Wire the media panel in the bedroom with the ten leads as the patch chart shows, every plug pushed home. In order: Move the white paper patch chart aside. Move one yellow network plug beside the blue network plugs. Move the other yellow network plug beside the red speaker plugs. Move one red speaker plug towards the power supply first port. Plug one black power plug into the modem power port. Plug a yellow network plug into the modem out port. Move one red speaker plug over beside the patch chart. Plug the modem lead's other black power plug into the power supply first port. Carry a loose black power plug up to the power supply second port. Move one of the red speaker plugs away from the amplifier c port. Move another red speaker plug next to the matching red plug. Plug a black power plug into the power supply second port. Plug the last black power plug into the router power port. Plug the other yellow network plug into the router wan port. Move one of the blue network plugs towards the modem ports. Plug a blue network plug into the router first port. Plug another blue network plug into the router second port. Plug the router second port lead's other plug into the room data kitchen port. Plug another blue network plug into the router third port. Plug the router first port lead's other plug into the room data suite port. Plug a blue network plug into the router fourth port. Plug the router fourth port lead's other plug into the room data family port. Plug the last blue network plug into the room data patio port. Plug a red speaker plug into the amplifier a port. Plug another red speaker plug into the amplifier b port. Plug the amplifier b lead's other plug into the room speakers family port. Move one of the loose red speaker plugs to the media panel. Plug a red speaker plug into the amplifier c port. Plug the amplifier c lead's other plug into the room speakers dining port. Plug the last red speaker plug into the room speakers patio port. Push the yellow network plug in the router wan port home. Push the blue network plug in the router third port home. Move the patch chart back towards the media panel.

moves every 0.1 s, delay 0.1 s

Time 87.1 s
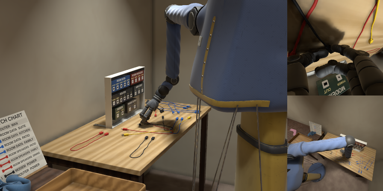C514 R496680815442577475480456413000t500471665i515498669m485475619e549508815

R500452495501504501500
R498461488503513501500
R495477481505522502500
R494488476507526502500
R494490477508527501500
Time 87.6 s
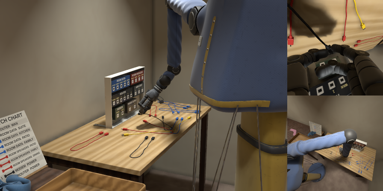C514 R494661809436577497457462418000t500471665i515498669m485475619e550487812

R489490480508527501500
R482489485507525501500
R468490499504516500500
R457493513502506500500
R452502521
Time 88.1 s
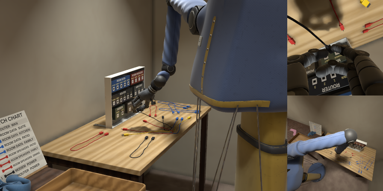C514 R484657806440575525432468434000t500471665i515498669m485475619e552486812

R457513520
R469522514
R483527508
R493523503
R497516501
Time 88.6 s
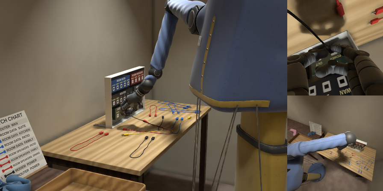C514 R466667814440576525432468434000t500471665i515498669m485475619e550498814

R499508499
hold
hold
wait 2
R502500500
hold
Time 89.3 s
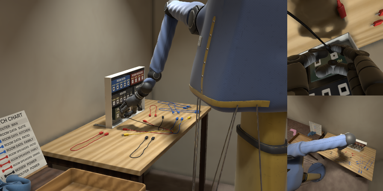C514 R466669814440576526432468434000t500471665i515498669m485475619e549500814

hold
hold
R499499501500501500500
R497498503499502501500
R496497503499503501500
R496498503499503501500
